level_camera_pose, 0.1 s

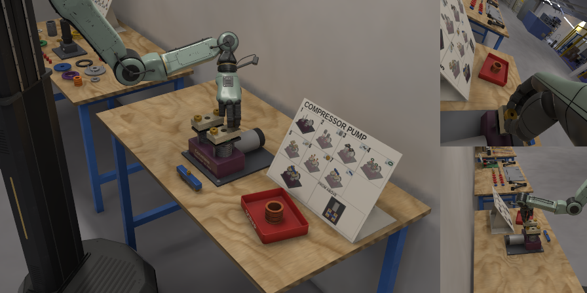R 40 912 1595, 1 100 0, -2 0 -100, 18, tips 19 37 148, 31 75 149, 8 73 149, -14 52 67. Base. Camera 1103, 0 54 84, 100 1 0
R510728649501600500498500400018t500500500i500500500m500500500r500500500 B500500500

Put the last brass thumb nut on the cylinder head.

R510728649500600500498500400003t501505499i500497499m501499499
